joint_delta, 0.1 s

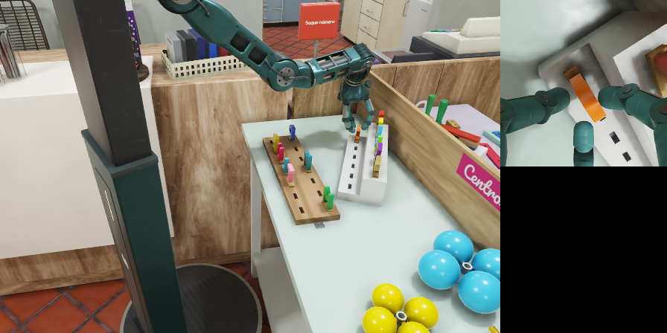R joints 14 42 57 25 -88 96, 620 -127 80, 5 -27 -96, -38 -90 23, 28, tips 0 -22 152, 20 12 153, -19 11 152. Torso joints 750. Base. Camera -312 -825 677, 48 67 -56, 81 -58 -1

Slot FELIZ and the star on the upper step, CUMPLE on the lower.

R500500503500498501502t500499500i500500500m499500500 B500500500
